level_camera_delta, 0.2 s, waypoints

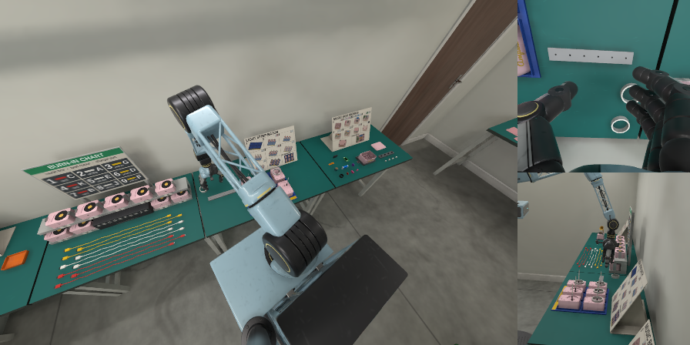R -316 997 665, 3 100 -8, -93 0 -37, 79, tips 0 -52 176, 30 50 178, 0 50 178, -30 50 178. Camera 1935, 0 80 60, 100 0 0

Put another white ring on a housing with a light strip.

R448521512499500500501t500500500i500500500m500500500r500500500
